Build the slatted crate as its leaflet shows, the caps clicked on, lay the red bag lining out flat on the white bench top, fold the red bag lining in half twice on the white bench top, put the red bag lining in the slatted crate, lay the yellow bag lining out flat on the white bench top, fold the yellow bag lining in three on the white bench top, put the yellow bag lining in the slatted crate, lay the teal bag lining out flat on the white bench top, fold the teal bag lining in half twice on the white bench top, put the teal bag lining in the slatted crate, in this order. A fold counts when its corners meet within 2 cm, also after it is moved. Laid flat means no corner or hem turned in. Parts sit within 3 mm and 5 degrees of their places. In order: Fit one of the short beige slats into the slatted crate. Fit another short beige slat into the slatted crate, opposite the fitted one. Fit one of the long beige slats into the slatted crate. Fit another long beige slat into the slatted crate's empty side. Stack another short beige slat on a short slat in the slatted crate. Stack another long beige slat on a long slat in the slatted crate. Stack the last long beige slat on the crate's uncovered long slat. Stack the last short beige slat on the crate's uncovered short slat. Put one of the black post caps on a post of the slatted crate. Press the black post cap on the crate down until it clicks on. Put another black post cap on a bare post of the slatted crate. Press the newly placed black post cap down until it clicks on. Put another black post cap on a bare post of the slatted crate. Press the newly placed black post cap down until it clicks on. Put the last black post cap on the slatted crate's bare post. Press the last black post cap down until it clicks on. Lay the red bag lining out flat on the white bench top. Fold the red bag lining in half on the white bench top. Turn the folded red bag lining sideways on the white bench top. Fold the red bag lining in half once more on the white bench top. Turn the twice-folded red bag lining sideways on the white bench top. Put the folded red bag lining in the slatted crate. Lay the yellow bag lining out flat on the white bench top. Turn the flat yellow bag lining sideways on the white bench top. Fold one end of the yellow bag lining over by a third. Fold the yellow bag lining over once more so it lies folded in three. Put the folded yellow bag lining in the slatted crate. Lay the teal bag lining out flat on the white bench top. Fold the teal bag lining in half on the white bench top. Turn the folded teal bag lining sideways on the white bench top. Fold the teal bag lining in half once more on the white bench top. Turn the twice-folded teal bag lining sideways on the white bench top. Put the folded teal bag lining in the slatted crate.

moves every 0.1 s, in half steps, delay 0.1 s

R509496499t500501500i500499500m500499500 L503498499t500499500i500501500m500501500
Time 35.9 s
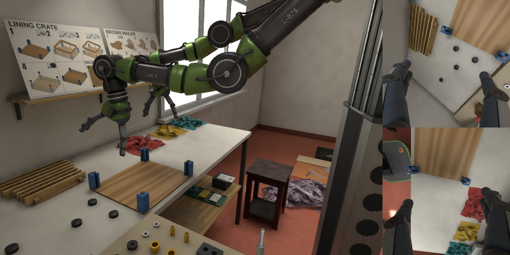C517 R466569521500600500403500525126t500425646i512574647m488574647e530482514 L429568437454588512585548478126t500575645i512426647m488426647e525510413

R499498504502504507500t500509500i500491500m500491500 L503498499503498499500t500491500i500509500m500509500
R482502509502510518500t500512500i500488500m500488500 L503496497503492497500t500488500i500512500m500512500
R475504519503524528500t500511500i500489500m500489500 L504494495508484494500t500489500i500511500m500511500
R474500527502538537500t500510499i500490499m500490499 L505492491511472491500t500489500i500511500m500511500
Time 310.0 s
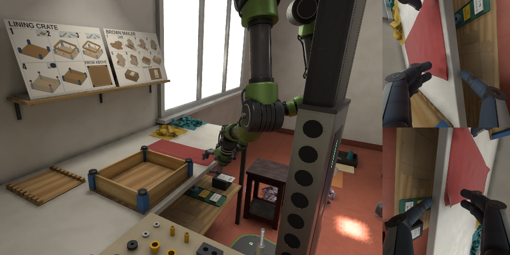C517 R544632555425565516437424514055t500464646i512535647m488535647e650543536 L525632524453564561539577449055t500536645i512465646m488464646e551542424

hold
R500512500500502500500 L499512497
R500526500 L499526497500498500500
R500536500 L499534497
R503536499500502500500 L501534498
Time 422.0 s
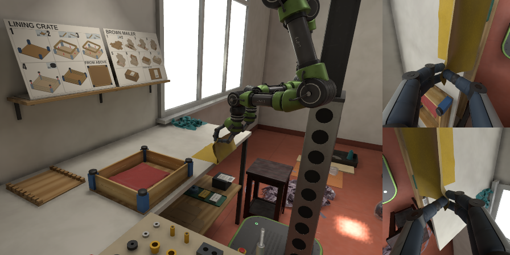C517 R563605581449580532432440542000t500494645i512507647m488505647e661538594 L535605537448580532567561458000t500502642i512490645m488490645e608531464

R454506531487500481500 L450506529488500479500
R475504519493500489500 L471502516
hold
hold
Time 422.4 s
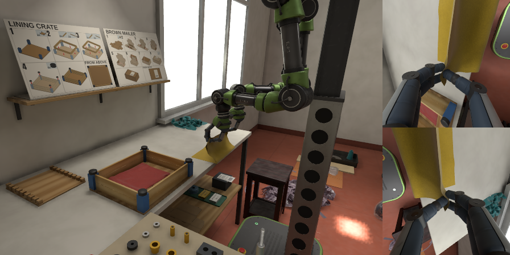C517 R554607586459588525425452547000t500495645i512507647m488505647e649540589 L526607542460588526574548453000t500502642i512490645m488490645e598537477

R503498499
hold
hold
hold
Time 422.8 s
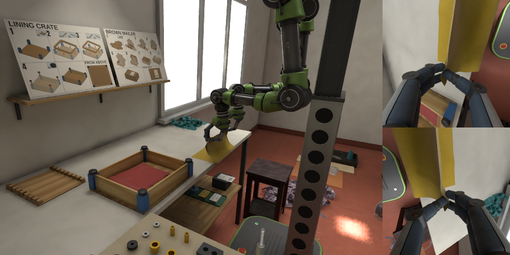C517 R554607586460588525425453547000t500495645i512507647m488505647e648540589 L526607542460588525575547453000t500502642i512490645m488490645e598538478

R497508501499500497500 L495508503499500497500
R492518506497500495500 L490518505496500494500
R480536510495500490500 L480536510492498491500
R468550514492498485500 L470550515490498486500
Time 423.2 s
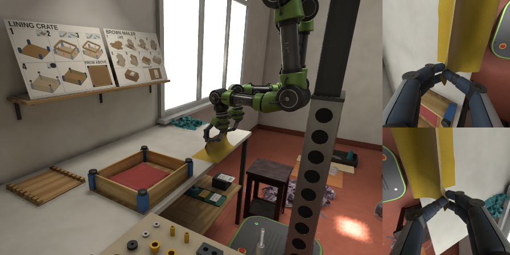C517 R553608587461589524424455547000t500495645i512507647m488505647e645541588 L525609543462589524576545453000t500502642i512490645m488490645e595539481

R456562517489498482500 L461562521489498483500
R453568520487498481500 L459568522489498482500
R456566519489498483500 L459566520489498482500
R462560519492498487500 L466560518492498485500
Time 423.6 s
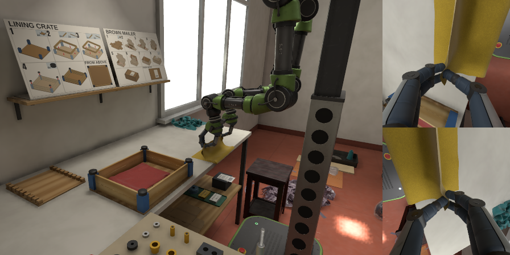C517 R547617589469593519420464549000t500495645i512507647m488505647e634541588 L520617546469593519579536451000t500502642i512490645m488489645e587540488

R470548513495500490500 L471548516493500489500
R477538511496500494500 L479538512
R484526509 L484526509
R489516507m500487494 L489516507
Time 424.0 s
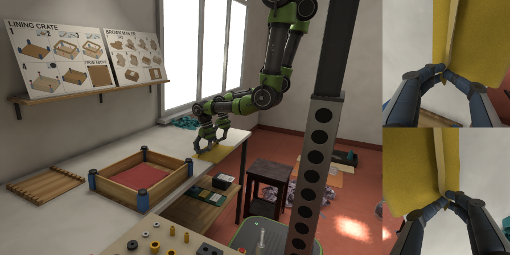C517 R541626592476596515418472550000t500495645i512506647m488505647e622539589 L515627548476596515582528450000t500502642i512490645m488489645e578541497

R494508506t500509495i500492496m500493496 L494508506t500498498i500504498m500505498
R494500504t500497498i500502498m500503498 L494500506t500508502i500498500m500498500
R494498506t500488500i500510499m500511499 L494498504t500515503i500494501m500494501
R492496506t500486501i500511500m500512500 L492494504t500516504i500492502m500493502
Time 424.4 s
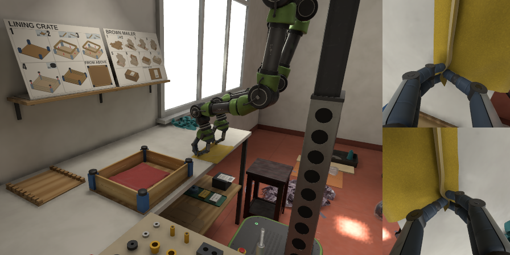C517 R539628593476596514418472550000t500494644i512507646m488506646e618539589 L513629550476596514582528450000t500505642i512490645m488490645e575541499

R489486507502500501500t500488502m500511501 L492484506t500511503
R489474507503500503500t500495501i500504501m500505501 L489472507503500503500t500504501i500497501
R487452508506500508500t500499500i500501500m500501500 L486452510506500508500m500499500
R484438509506500513500 L484438509508500513500
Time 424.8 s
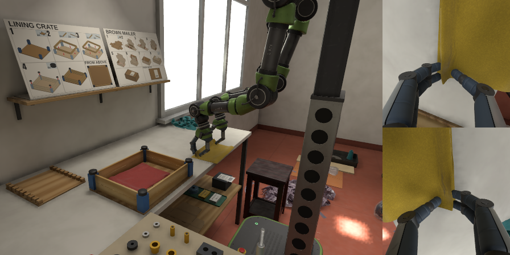C517 R537627594476596515418472549019t500481646i512517647m488517647e618538589 L511627550476596515582528450018t500518646i512483647m488483647e574541499

R487438508508500513500 L486438510508500513500
R489448507507500511500 L491448508507500511500
R494468504 L494468504504500508500
L497484501
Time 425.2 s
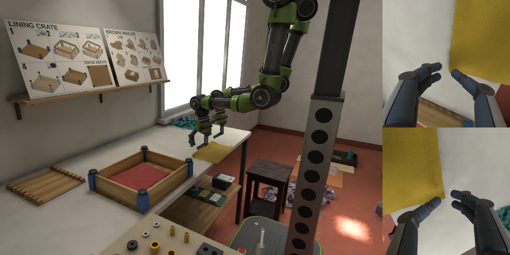C517 R535617595469593519420464548018t500482645i512517647m488517647e622539589 L509617552469593519580536452018t500518646i512483647m488483647e578541497

R499494502501500503500
hold
R503498499
hold
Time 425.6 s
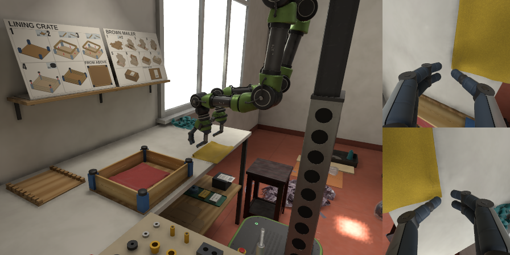C517 R534616596468593519421463548018t500482645i512517647m488517647e623539589 L508616552468593519579537452018t500518646i512483647m488483647e578541496

hold
hold
R503498499 L503498499
hold
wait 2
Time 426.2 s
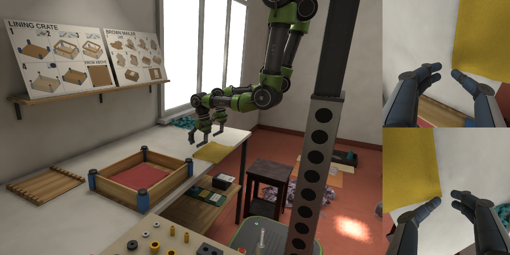C517 R535615595468593519421462548018t500482645i512517647m488517647e623539589 L508615552468593519579537452018t500518646i512483647m488483647e578541496

R503502499499500497500t500492500i500508500m500508500 L503502499499500497500t500508500i500492500m500492500
R503506499497500495500 L503506499497500495500
R502512501493500489500 L502512501493498489500
R500518500489500482500 L504518501491498484500
R500524500487498477500 L504524501487498477500
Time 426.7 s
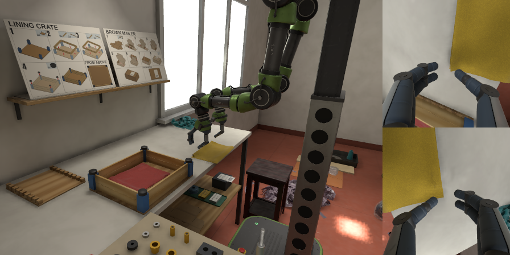C517 R535617595473595516419468549034t500474645i512524647m488525647e620539589 L509617552472595516581532451033t500526646i512476647m488476647e575541498

R500528500486498474500 L503528499486498474500
R500530500486498474500 L503530499484498473500
R502532501485500476500 L505530497485498476500
R503532499488500479500 L504530499488500479500
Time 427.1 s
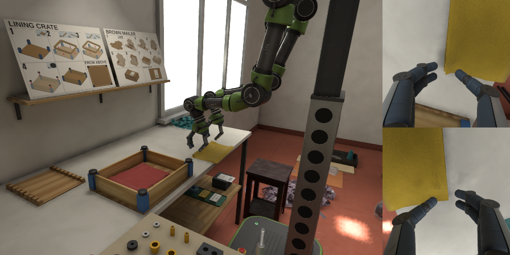C517 R535622595485598509415482550034t500474645i512525647m488525647e611537591 L509622552485598509585518450033t500526646i512475647m488475647e569540503

R503532499491500484500 L504532499491500484500
R503530499 L503530499
R503526499 L503528499
R503520499 L503520499
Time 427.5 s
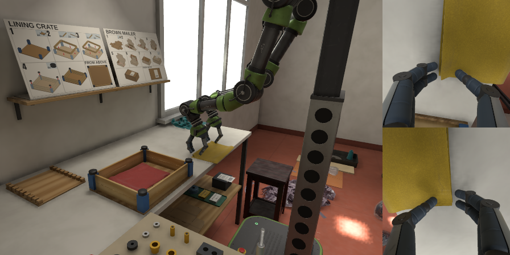C517 R535627595493600504414492550034t500474645i512525647m488525647e602533592 L510627552493600504586508450033t500526646i512475647m488475647e562538509

R502514501 L503514499
R502508501 L503508499
hold
Lt500501500
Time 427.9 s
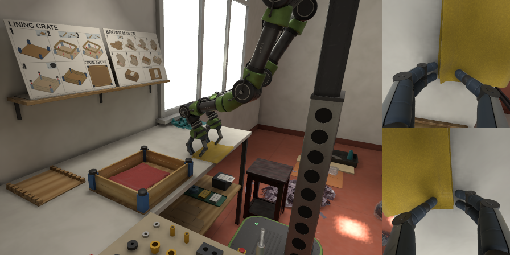C517 R535630595494600504414492550034t500474645i512525647m488525647e599532593 L510629552494600504586507450033t500525645i512475647m488475647e561537510

hold
hold
R504500499t500508500i500495500m500495500 L503502499t500493500i500505500m500505500
R505500497t500510500 L505502497t500491500
R508500496t500505500i500495500m500495500 L508502496t500496500i500505500m500505500
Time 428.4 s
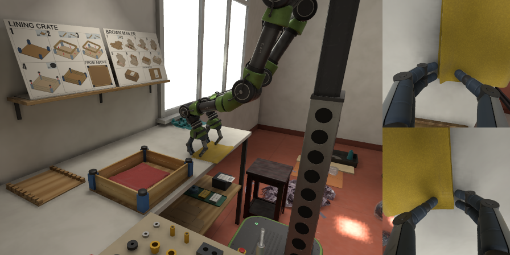C517 R535630595494600504414493551029t500477645i512523647m488523647e599532593 L510630552494600504586507450029t500523645i512477647m488477647e561537510

R508500496t500505500i500495500m500494500 L508500496t500496501i500505500m500505500
R508500496i500495500m500494500 L508500496501500503500t500497501i500505500m500505500
R508500496499500502500i500498499m500498499 L510500495t500499500i500502499m500502499
R508500496t500508497i500494498m500494498 L510500495t500493497i500507498m500507498
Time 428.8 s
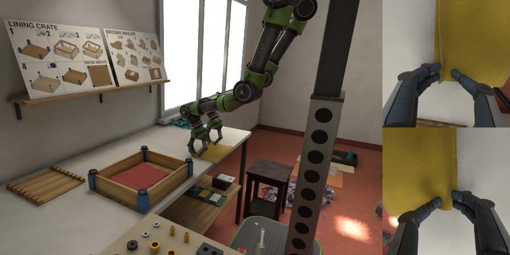C517 R536630594494600504414492550017t500484645i512517647m488517647e600532592 L511630551493600504586508450017t500517645i512483647m488483647e562538509

R510500497t500513495i500490497m500490497 L510500495t500488495i500511497m500511497
R510500495501500503500t500514494i500489496m500489496 L508500494501500503500t500487494i500512496m500512496
R510498495 L508498494t500490496
R510498495501500503500t500506498i500494499m500493498 L510498495503500503500t500494498i500506498m500506498
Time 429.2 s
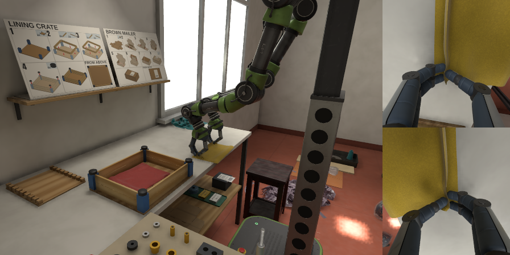C517 R537630594492600504414491550000t500494641i512509644m488510644e603534592 L512630550492600504586509450000t500506641i512492644m488493643e564539507

R508496496501500503500i500495499 L510498495
R508498496
Rt500507497i500494498m500493497 L505498497t500494498
Rm500492497 Li500506498m500505498
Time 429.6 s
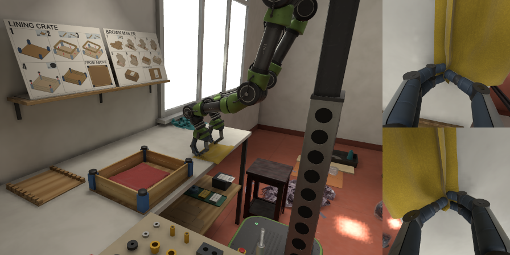C517 R538630593491600505414490550000t500494642i512509644m488510645e605534591 L513630550491599506586510450000t500505641i512492644m488493644e566539506

R503500499
Lm500506498
Ri500494498 Li500507498
Lt500494498
hold
Rt500508497 Lt500493497
Li500507497m500507498
R503496499501500503500 L503496499499500502500t500493497
R505492497i500493498 L503492499501500504500i500508497m500507497
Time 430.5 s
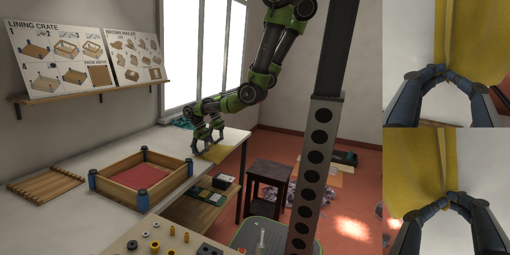C517 R538630593491600505414490550000t500494642i512509645m488510645e606535591 L513630550491599505586510450000t500505642i512492645m488493645e566539506

R510484497504498506500m500491497 L508482496504500508500t500492497
R513472494505498510500 L513472494505500510500m500507497
R520460490509500516500i500493497 L518460489508500515500
R526446486512500521500t500509496 L524448485512500521500m500508497
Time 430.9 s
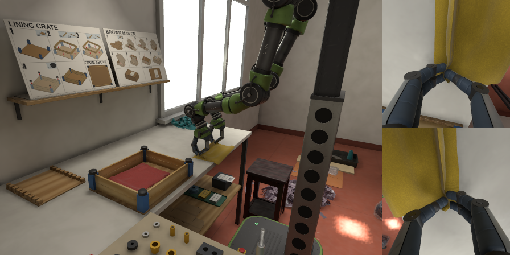C517 R539628593489599506414487550000t500494643i512508645m488510646e610536591 L514627549488599507586514450000t500505642i512492645m488493645e569540504

R531436483515500524500m500491496 L530436481515500524500t500492496i500509497
R537428479516500529500 L535428478518500529500
R539424477517500531500 L540424476517500531500t500491496
R543422474519500532500 L543422474519500532500i500509496
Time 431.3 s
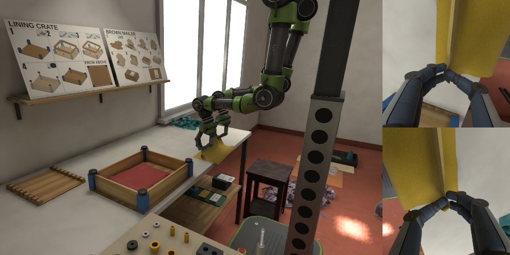C517 R543618590476596514417473548000t500494643i512508645m488509646e626540588 L518618547476596514583528452000t500505643i512493646m488493645e582541494

R542426476518500529500 L543426474518500529500
R539436477516500527500 L540434476516500527500
R534448482512500521500i500493497 L532448479512500521500
R526464486508500515500 L524464485509500516500
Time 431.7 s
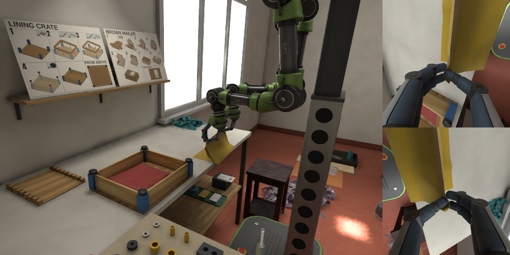C517 R550605586459588524424453544000t500494643i512508645m488509646e646541589 L525605543459588524576548456000t500505643i512493646m488493645e598538478

R516476491505500510500 L513478492
L508488496
hold
hold
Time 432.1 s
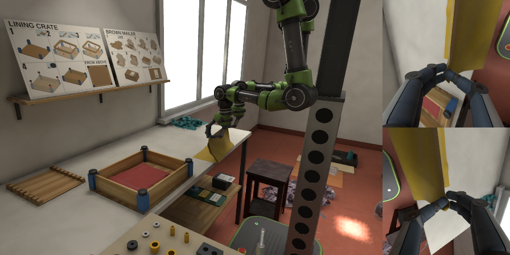C517 R552601584454585527427447542000t500494643i512508645m488509646e650540589 L527601541454585527573553457000t500505643i512493646m488493645e601536474

R502500501
hold
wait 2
R497494503 L498494499500498500500
R492488504500498500500 L496488501
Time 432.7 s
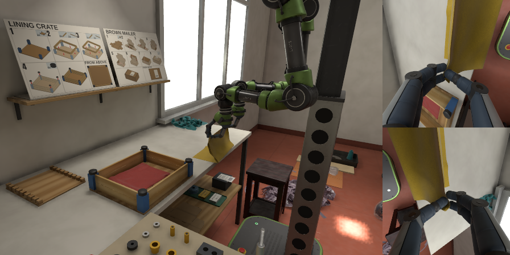C517 R552601585454585527427447542000t500494643i512508645m488509646e650540590 L527601541454585527573553457000t500505643i512493646m488493645e601536474

R487482506500496500500 L493482502500496500500
R487480506 L493482502499496502500
L496486501
R497492503
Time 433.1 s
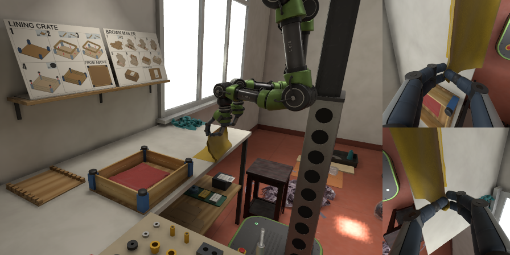C517 R550598585454585526426447541000t500494643i512508645m488509646e649540589 L526598542454585526574553459000t500505643i512493646m488493645e601536475

hold
R502498501
hold
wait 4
R510492495 L508494494
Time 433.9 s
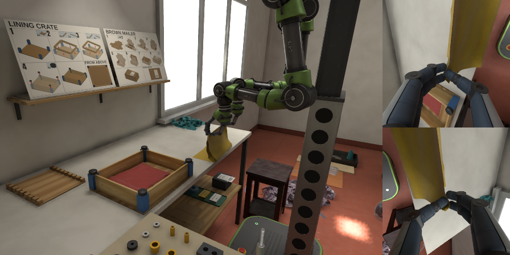C517 R550598586454585526426447541000t500494643i512508645m488509646e648540589 L526598542453585525574553459000t500505643i512493646m488493645e601536475

R518486489 L518486489
R534482480 L534482480502500501500
R548482472501500503500 L548482470
R561488464503498505500 L559488463503500503500
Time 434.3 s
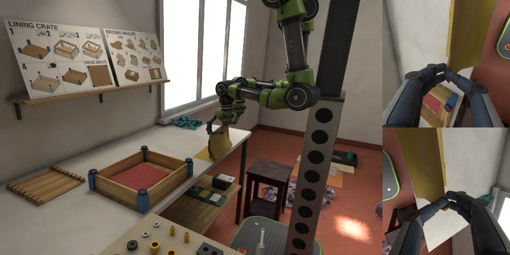C517 R554595583454585526426447541000t500494643i512508645m488509646e652540590 L530596539453584526574554459000t500505643i512493646m488493645e604535471

R564494461 L562494460
R558500467503500505500 L556500466503500505500
R544506475 L543504472
R526520486 L527518484
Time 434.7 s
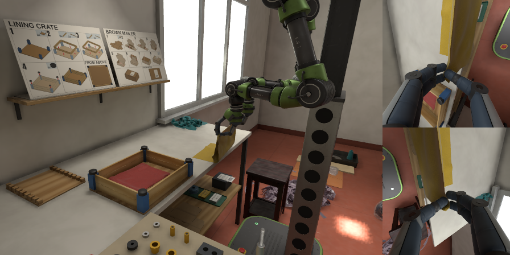C517 R563595577451583527427444540000t500494643i512508645m488509646e660538594 L539595533451583527573556460000t500505643i512493646m488493645e610530461

R511532493 L511532491
R504538499 L503538497
R502536501 L500536500
L500524500
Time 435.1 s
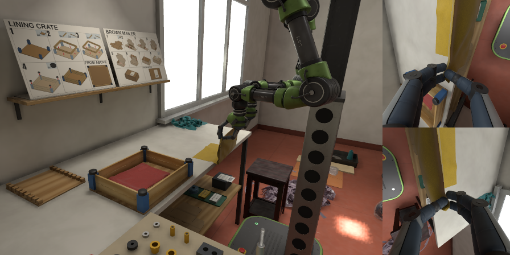C517 R565600576451583527428444540000t500494643i512508645m488509646e661538595 L540600532451583527573556460000t500505643i512493646m488493645e610529459

R502512501
hold
hold
hold
hold
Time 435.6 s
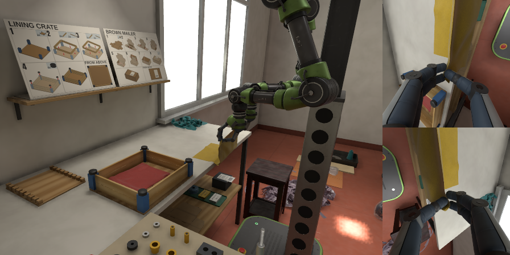C517 R565602576451583527427444540000t500494643i512508645m488509646e661538595 L540602532451583527573556460000t500505643i512493646m488493645e610529460

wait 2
R495498503 L495498503
R489496509 L489496509
R475494517498500499500 L473494516
R462492525499500497500 L463492523499500497500
R449492533497500497500 L449490531497500495500
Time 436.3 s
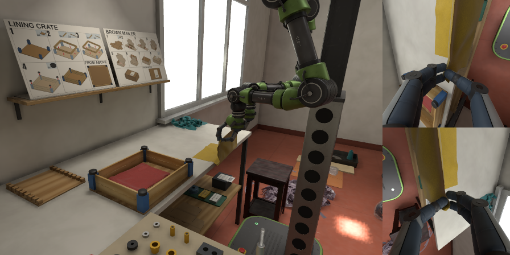C517 R562601578451583527427444540000t500494643i512508645m488509646e659539593 L538601534451583527573556460000t500505643i512493646m488493645e608531463

R441492537497500495500 L442492535
R442494535497500495500 L442494535497500495500
R449498533497500495500 L447498533497500495500
R462498525 L460498524
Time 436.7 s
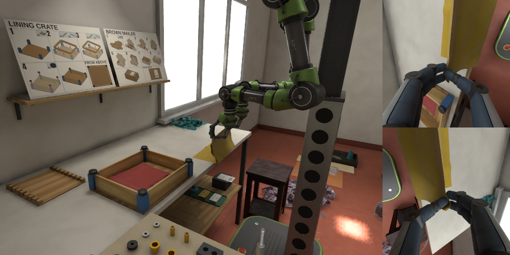C517 R553600584454585525426447541000t500494643i512508645m488509646e650540589 L529600540453585526574553459000t500505643i512493646m488493645e602536473

R475498517499500497500 L473498516497500497500
R487498508 L487498508
hold
hold
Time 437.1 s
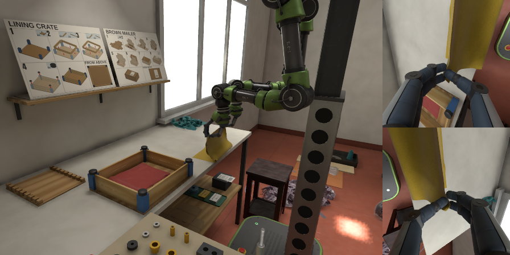C517 R549600586455586524425449541000t500494643i512508645m488509646e646541589 L524600542455586525575551458000t500505643i512493646m488493645e599537477

hold
hold
hold
hold
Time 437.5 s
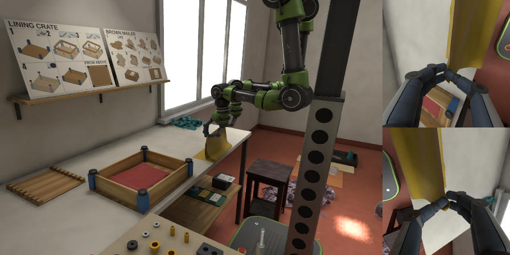C517 R548600586455586525425449541000t500494643i512508645m488509646e646541589 L524600542455586525575551458000t500505643i512493646m488493645e599537477

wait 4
R507494498 L506494496
R513488494 L513488492501500503500
R526478486501500503500 L526478486
R537472477503500503500 L537472477503500505500
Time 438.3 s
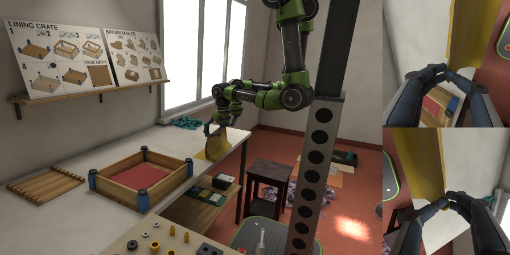C517 R550599586455586525425448541000t500494643i512508645m488509646e648540589 L526599542455585525575552459000t500505643i512493646m488493645e600537475

R553472469503500505500 L551472469
R561478464503500505500 L561478464503500505500
R563488462503500505500 L562486462503500505500
R558496465503500505500 L559496463503500505500
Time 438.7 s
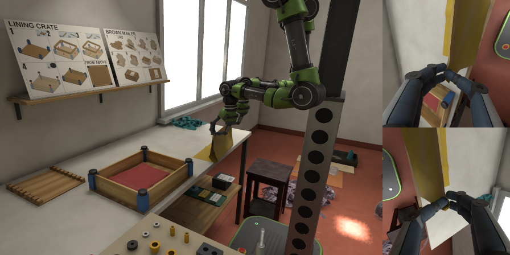C517 R557595581453584526426446541000t500494643i512508645m488509646e654540591 L533595537453584526574554459000t500505643i512493646m488493645e605534469

R545508473 L544508471
R529518482501500503500 L530520481
R516532491 L516532491
R505542497 L505542497
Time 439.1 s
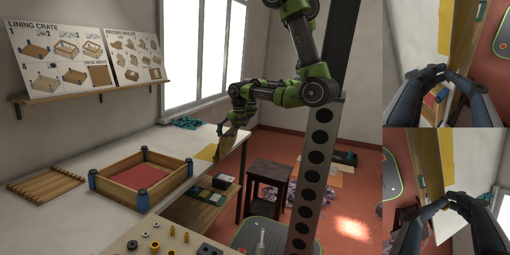C517 R564597576451583527428444540000t500494643i512508645m488509646e661538595 L540597532451583527573556460000t500505643i512493646m488493645e610529460

R494544504499500497500 L494542504
R483536513 L482536511499500497500
R465524522496500494500 L465526522497500495500
R451516532496500492500 L452516530496500492500
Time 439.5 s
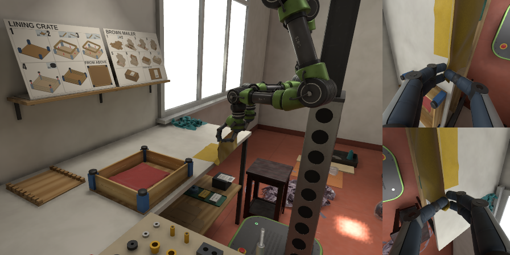C517 R562604578452584527427445541000t500494643i512508645m488509646e659539593 L538604534452584526573555459000t500505643i512493646m488493645e608531463

R443510538495500490500 L441510537495500490500
R441508537494500492500 L441506537495500490500
R452504530496500492500 L452504530
R467502523497500495500 L466502520497500495500
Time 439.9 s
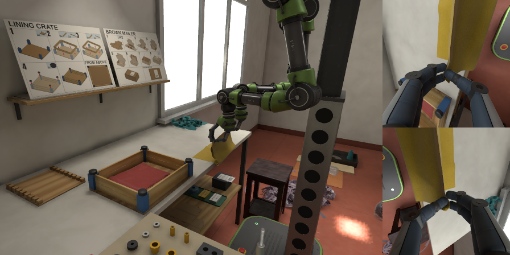C517 R554605583456586524424450542000t500494643i512508645m488509646e651540590 L530605539456586525576550458000t500505643i512493646m488493645e603535472

R483500511 L482500511
hold
hold
hold
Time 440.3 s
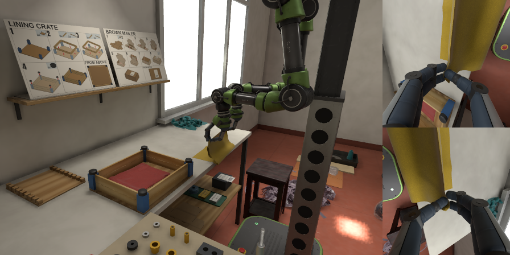C517 R551606585458587524423451542000t500494643i512508645m488509646e646541589 L526606541458587524577549458000t500505643i512493646m488493645e599537477

R494504506499500497500 L494506504498500499500
R483510511 L484512509497500497500
R470520519496500494500 L471520518496500494500
R463526523496500492500 L463526523494498492500
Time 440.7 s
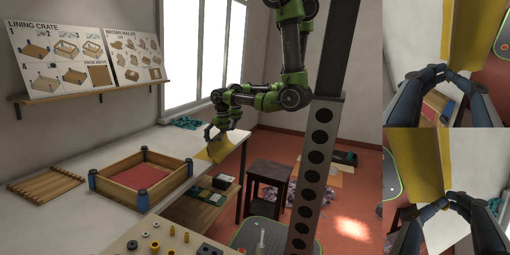C517 R549607586459588523423453543000t500494643i512508645m488509646e643541588 L524607542459588523577547457000t500505643i512493646m488493645e597538479

R463526523494500492500 L463526523494498492500
R470520519496500492500 L470522519496500492500
R483512513 L482512511
hold
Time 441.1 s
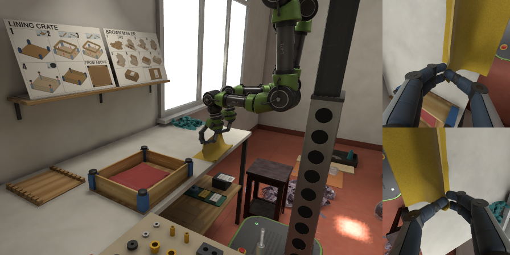C517 R543611590463590521421457544000t500494643i512508645m488509646e637541588 L519611546462590520579543457000t500505643i512493646m488493645e591540485

hold
hold
hold
R497508503499500497500 L495508503498500499500
